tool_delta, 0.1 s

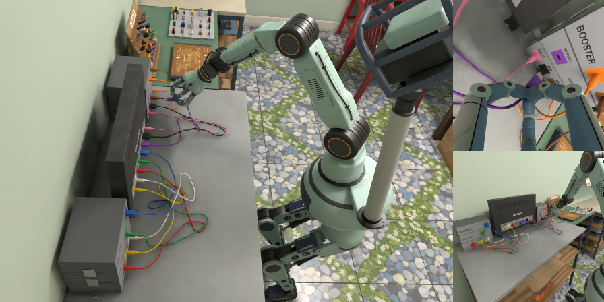R -106 1027 1221, -67 74 -6, -39 -29 88, 1, tips 0 -10 133, 5 2 131, -8 5 133. Base. Camera 1123, 7 73 68, 100 -9 0

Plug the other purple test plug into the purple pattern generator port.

R520512527500500500499t500509494i491495493m511493491 B500500500
